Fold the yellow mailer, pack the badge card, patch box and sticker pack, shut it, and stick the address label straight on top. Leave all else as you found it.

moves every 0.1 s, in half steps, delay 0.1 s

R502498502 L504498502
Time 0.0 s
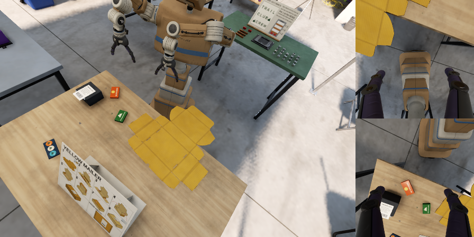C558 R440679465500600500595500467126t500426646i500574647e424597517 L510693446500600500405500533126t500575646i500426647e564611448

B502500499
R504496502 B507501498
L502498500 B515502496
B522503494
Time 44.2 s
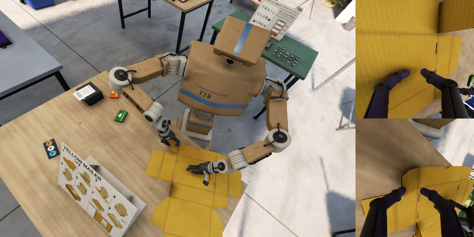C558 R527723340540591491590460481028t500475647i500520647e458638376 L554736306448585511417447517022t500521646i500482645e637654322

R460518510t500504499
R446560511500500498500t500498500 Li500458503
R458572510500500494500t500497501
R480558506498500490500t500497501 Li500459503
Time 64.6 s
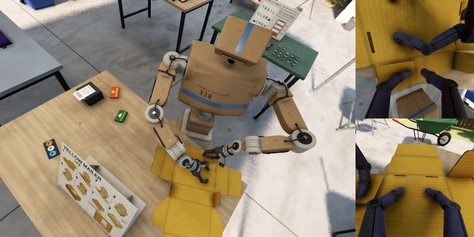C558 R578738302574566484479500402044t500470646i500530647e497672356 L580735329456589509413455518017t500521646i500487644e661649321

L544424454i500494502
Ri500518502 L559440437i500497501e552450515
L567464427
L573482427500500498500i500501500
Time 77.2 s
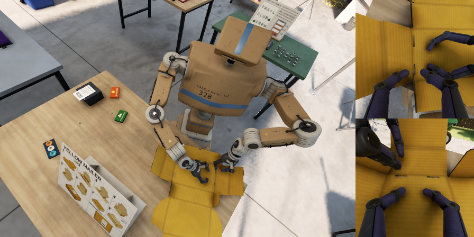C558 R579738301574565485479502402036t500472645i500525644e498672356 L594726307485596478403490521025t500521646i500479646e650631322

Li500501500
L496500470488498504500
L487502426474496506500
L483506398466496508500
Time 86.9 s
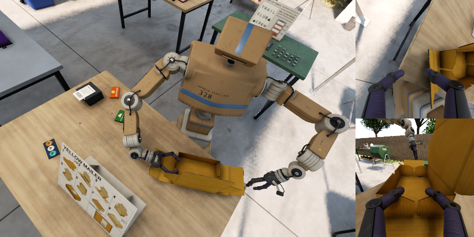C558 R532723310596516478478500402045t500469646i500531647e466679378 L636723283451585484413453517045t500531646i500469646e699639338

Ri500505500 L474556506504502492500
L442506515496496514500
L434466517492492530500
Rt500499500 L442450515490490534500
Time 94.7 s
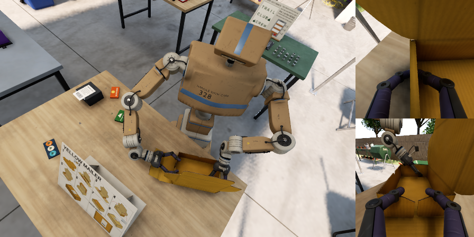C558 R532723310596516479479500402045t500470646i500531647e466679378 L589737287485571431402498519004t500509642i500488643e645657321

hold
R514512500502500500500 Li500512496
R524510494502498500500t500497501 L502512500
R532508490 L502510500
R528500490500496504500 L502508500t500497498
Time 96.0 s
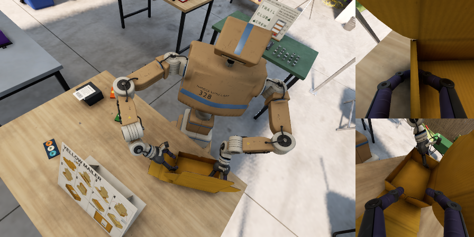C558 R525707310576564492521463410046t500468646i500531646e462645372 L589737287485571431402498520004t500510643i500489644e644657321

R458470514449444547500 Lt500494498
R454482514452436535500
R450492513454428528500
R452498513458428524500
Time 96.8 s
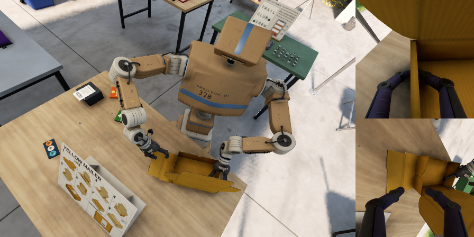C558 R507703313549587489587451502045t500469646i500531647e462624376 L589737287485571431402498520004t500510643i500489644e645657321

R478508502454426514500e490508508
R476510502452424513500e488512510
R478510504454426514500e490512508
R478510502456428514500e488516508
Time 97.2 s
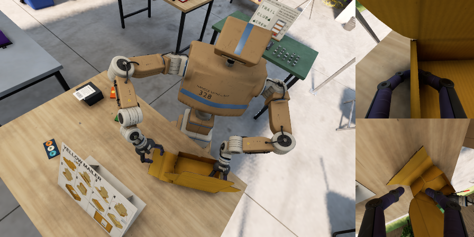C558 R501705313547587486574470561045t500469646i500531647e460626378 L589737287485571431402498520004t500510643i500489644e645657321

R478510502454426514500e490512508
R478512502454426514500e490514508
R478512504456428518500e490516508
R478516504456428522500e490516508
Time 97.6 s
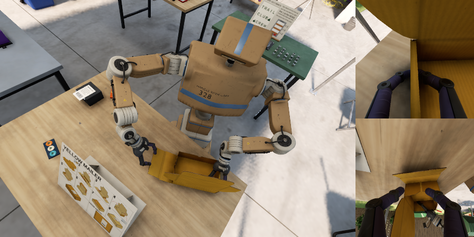C558 R496708313547587482532502595045t500469646i500531647e457628380 L589737287485571431402498520004t500510643i500489644e645657321

R478520504454428524500e488514512
R478520502454428526500e486516514
R478518504454430526500
R478520504454428526500
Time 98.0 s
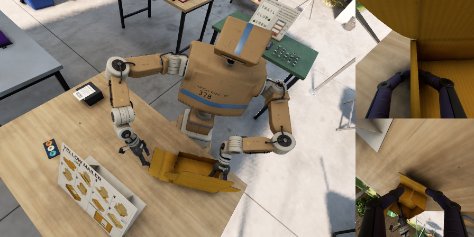C558 R491712314543587477480534592045t500469646i500531647e454631383 L589737287485571431402498520004t500510643i500489644e645657321

R478518504454428524500e484520520
R478520504454428524500e486528518
R476524504456430526500e488526516
R478534502460434526500e492526508
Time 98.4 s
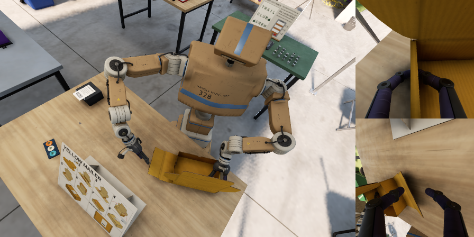C558 R486717314542586471433551553045t500469646i500531647e451635387 L589737287485571431402498520004t500510643i500489644e645657321

R486568502484452528500
R500592498506472526500
R534562492504490510500
R562508491490502488500
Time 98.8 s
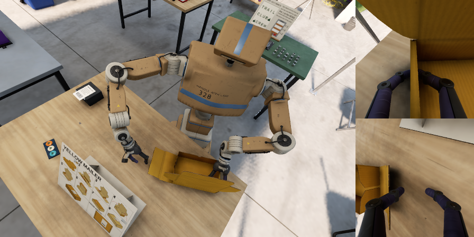C558 R483731314536589473411542518045t500469646i500531647e453640382 L589737287485571431402498520004t500510643i500489644e645657321

R566466493478510476500
R560448493476512474500
R558442491474514474500
R564444489474516476500
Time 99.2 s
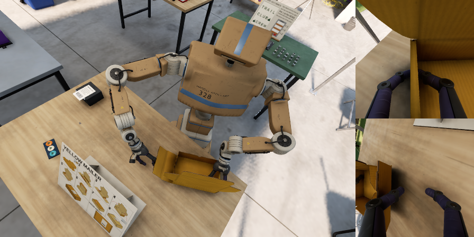C558 R495728312545581462418554517045t500469646i500531647e450644387 L589737287485571431402498520004t500510643i500489644e645657321

R572454489474516482500t500499500
R578466485474518488500
R584482483476518496500
R584498483480518502500
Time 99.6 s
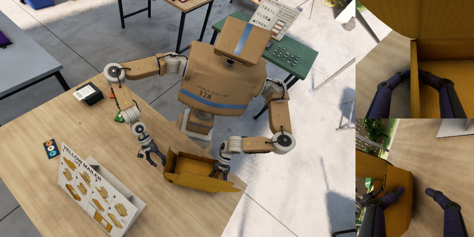C558 R509718308549566443427567515045t500470646i500531647e448648391 L589737287485571431402498520004t500510643i500489644e645657321

R578508485484514508500e533520444
R568512487488512510500
R558512487492510512500
R554514489492508516500t500498501
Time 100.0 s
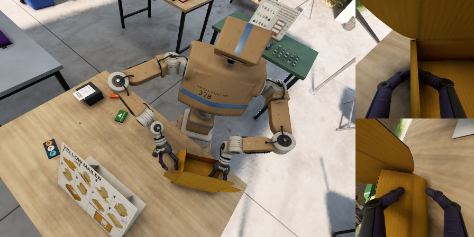C558 R524719304540560431426566515044t500470646i500531647e454652382 L589737287485571431402498520004t500510643i500489644e645657321

R540516490496506526500t500497501
R528516492498504534500
R518514494500504540500
R510514496500504540500
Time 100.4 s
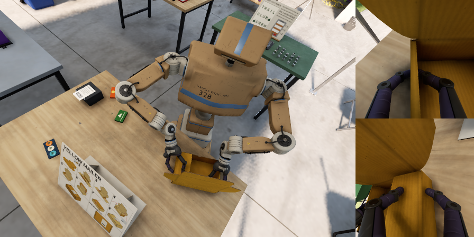C558 R532722302527562427418555516046t500468646i500531647e463653370 L589737287485571431402498520004t500510643i500489644e645657321

R508514494500504542500
R508516494500504542500
R506516494500504542500i500498500
R506520494500504542500t500501500
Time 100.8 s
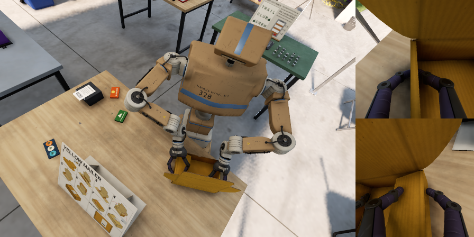C558 R534725301508566425407531518048t500468646i500532647e477651360 L589737287485571431402498520004t500510643i500489644e645657321

R504526494500504540500e598516461
R502530494500502538500i500497500e594516471
R500520496500502526500t500501500
Rt500502500i500496499
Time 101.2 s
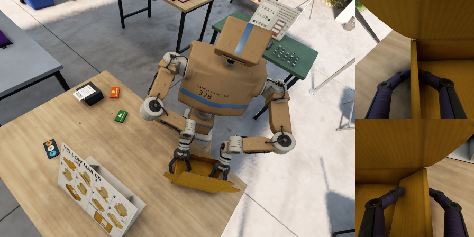C558 R534730299489565425402505519048t500468646i500533647e495654352 L589737287485571431402498520004t500510643i500489644e645657321

R498502500502502504500i500495499
Ri500494499
hold
hold
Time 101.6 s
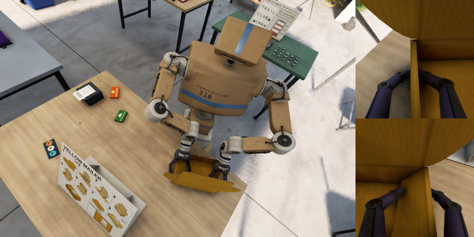C558 R534731299485564425402500519047t500469646i500532647e499655351 L589737287485571431402498520004t500510643i500489644e645657321

R496508502504500500500t500506499i500491498
R494518502508500500500t500518495i500475493
R492522502512500498500t500528490i500461484
R492518504514500496500t500527488i500459481
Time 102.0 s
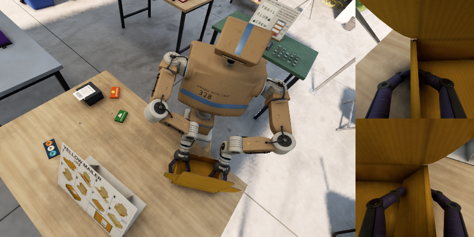C558 R533733299485566427402500520039t500473645i500529646e498655351 L589737287485571431402498520004t500510643i500489644e645657321

R496514504514500496500t500522491i500459480
R500516504514500496500
R500518504514498496500
R496520506514498496500t500519492i500464483 Lt500493498i500514495
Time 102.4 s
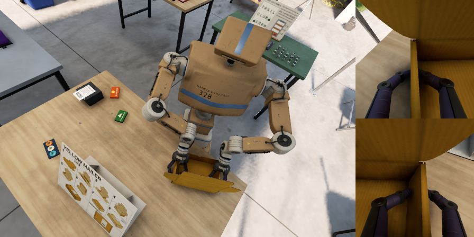C558 R531735299486572432402500520018t500486642i500520643e496654352 L589737287485571431402498520004t500510643i500489644e645657321

hold
R494518506
hold
R492516506
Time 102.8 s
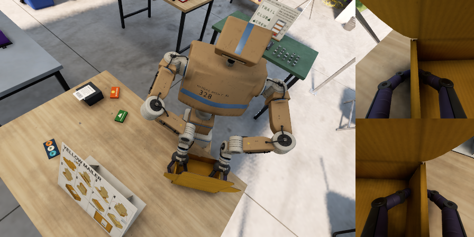C558 R531735299488576436402500519018t500485642i500520643e494653352 L589737287485571431402498520004t500510644i500489644e645657321

hold
R492514506
R492512506
R492510506
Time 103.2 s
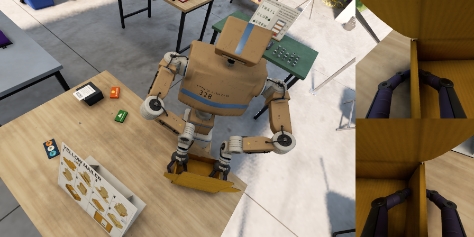C558 R531735299488576436402501519018t500484643i500519643e493652352 L589737287485571431402498520004t500510644i500489644e645657321

R490506506
R490504506
R492504506
R492502506
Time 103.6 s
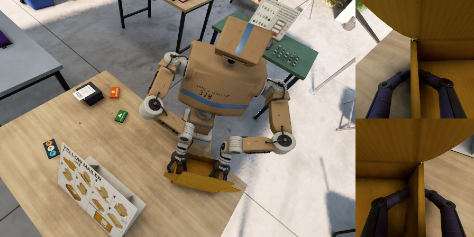C558 R531734299489576436402501519017t500483643i500517644e492652353 L589737287485571431402498520004t500510644i500489644e645657321

hold
R494500504t500523489 Lt500492496
R494500504
hold
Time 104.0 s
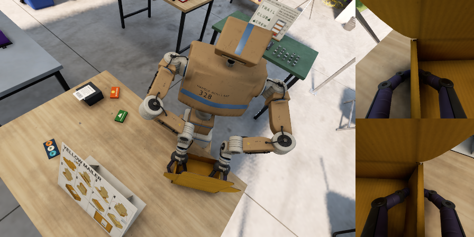C558 R530734299488576437402501519016t500483643i500516644e492652353 L589737287484571431402498520004t500510644i500489644e644657321

hold
Rt500523489i500466481
hold
Rt500518491i500469482
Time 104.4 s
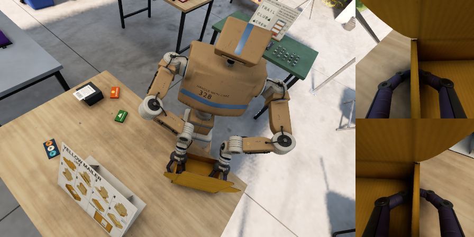C558 R529735300488577437402500519003t500491641i500511642e492652353 L589737287485571431402498520004t500510644i500489644e645657321

hold
Ri500468481
R502494502
hold
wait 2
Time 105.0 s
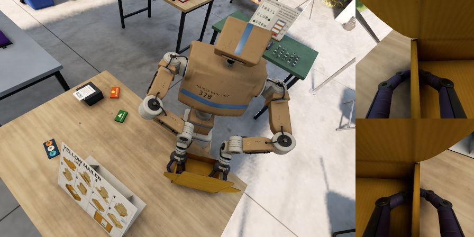C558 R529734300488577437402500519003t500491642i500511643e492652353 L589737287484571431402498520004t500510644i500489644e645657321

R504504500496500500500t500514493i500474485
R504510500492500500500t500511495i500478489
R502516502490500500500t500509497i500481491
R502522500492500500500t500507497i500483492
R502528500492500502500t500506498i500484494
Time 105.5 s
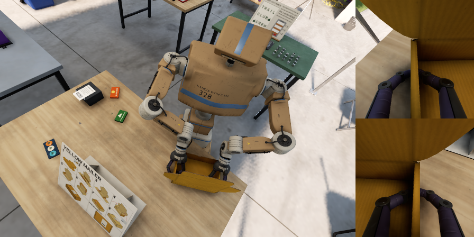C558 R529735300487573433402501519003t500491642i500511643e492653353 L589737287484571431402498520004t500510644i500489644e645657321

R504524500492500500500i500486494
R502520502494500500500t500506498i500487495
R502520502t500505498
Ri500488496
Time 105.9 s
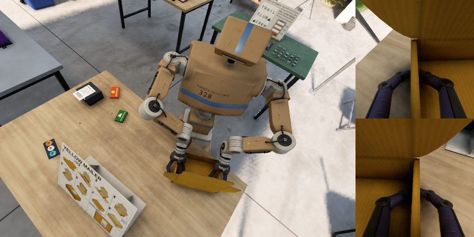C558 R529737299487571431402501520004t500491643i500511643e492655353 L589737287484571431402498520004t500510644i500489644e645657321

hold
hold
R502514502t500502499i500494498
R502512502t500499500i500499500
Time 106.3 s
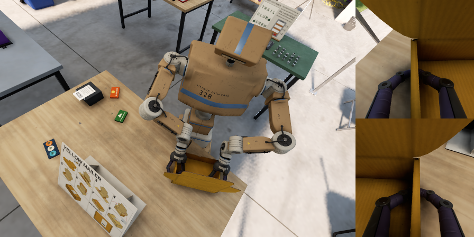C558 R529737299487572432402501520005t500491643i500512644e492655353 L589737287484571431402498520004t500510644i500489644e645657321

R502508502t500498500i500502500
R502504502t500496500i500504500
R502500502t500487502i500511501
R500496502t500478503i500521502
R500492502t500482502i500517502
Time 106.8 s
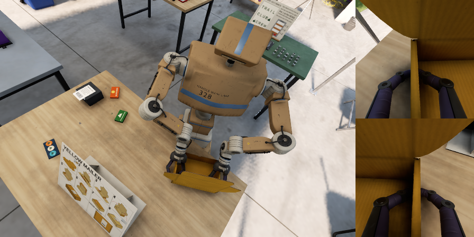C558 R529737299488572431402502519014t500485643i500516644e492655353 L589737287484571431402498520004t500510644i500489644e645657321

R502482506t500489501
R506448530492500502500e510480494
R509412554492500498500t500498501e528432486
R507392568498498490500e524382492
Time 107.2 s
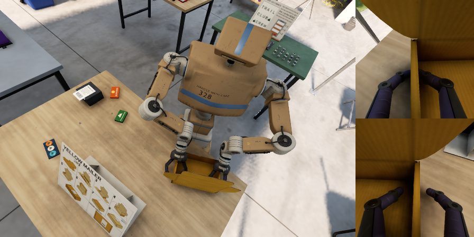C558 R530732302487570429402502519049t500467646i500533646e492653353 L589737287484571431402498520004t500510644i500489644e645657321

R495396566508500482500t500499500e494354514 Le492504502
R474420544518498470500i500500501e403392553
R460442514520492458500e325460596
R452450495519488450500
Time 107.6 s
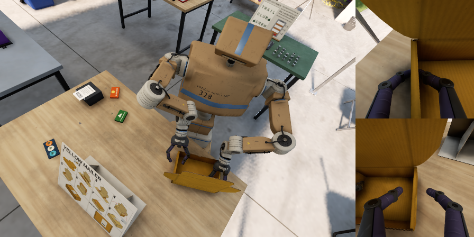C558 R529713314498573432403514518051t500466646i500533646e487629356 L589737287484571431402497520004t500510644i500490644e644657321

R448446491517486444500
R448444489517486442500
R448444487517486442500
R450446485519486444500
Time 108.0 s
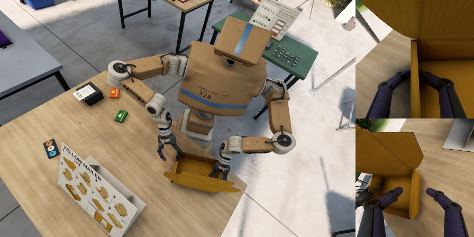C558 R519703312531576443412546515051t500466646i500533647e455633382 L589737287485571431402498520004t500510644i500489644e645657321

R456446484523490444500
R468446480531496448500
R482448474536500454500e514490472
R492450470542502458500e527486450
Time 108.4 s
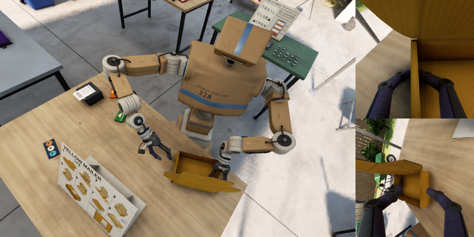C558 R511693309561567458434573520051t500466646i500533647e449637391 L589737287485571431402498520004t500510644i500489644e645657321

R496454470542504460500e535492444
R498454472542504460500
R498454470542504460500
R512458460540504464500
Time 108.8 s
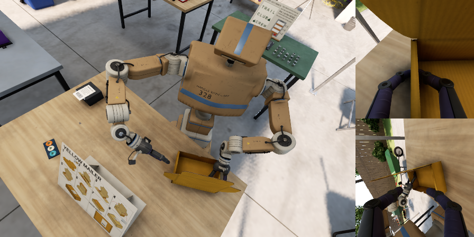C558 R510683303579556475458579545051t500466646i500533647e455635381 L589737287485571431402498520004t500510644i500489644e644657321

R533464448534502468500
R563476445520500480500
R587490449504500492500
R598498463492500498500
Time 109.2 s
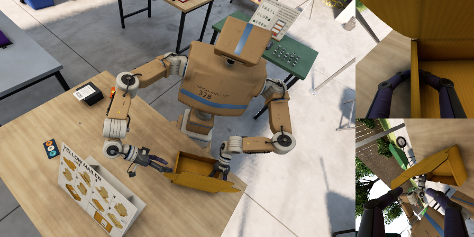C558 R516676294589543486475573564051t500466646i500533647e468637366 L589737287485571431402498520004t500510644i500489644e645657321

R592500477486498500500
R564500491472496502500
R528502500456492506500
R506504508448492505500
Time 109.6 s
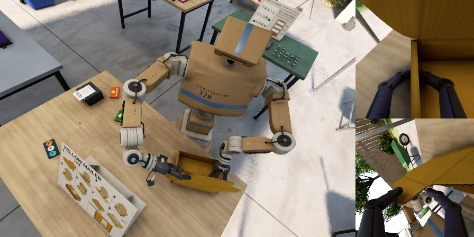C558 R534676288590541485474579556051t500466646i500533647e474640362 L589737287484571431402498520004t500510644i500489644e644657321

R500504510446492505500
R502502512446494507500
R504504516446496509500
R504504518448498509500
